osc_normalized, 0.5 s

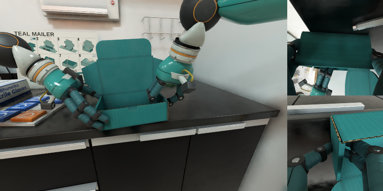R 512 -77 36, 31 19 -93, -17 98 14, 7, tips 0 -10 143, 12 15 146, -12 13 146. L 502 92 33, 8 -74 -66, 99 11 0, 107, tips 0 62 146, 12 -62 147, -12 -62 147. Base. Head -3 20. Camera 201 -5 183, 94 -5 -34, -6 -100 0

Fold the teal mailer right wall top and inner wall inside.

[-0.002, 0.002, 0.008, 0.000, 0.000, 0.000, 0.99, 0.000, 0.053, -0.026, 0.000, -0.045, -0.015, 0.000, -0.044, -0.019, 0.000, 0.000, 0.000, 0.000, 0.000, 0.000, -0.46, 0.000, 0.000, 0.000, 0.000, 0.000, 0.000, 0.000, 0.000, 0.000, 0.000, 0.000, 0.000, 0.000, 0.000]
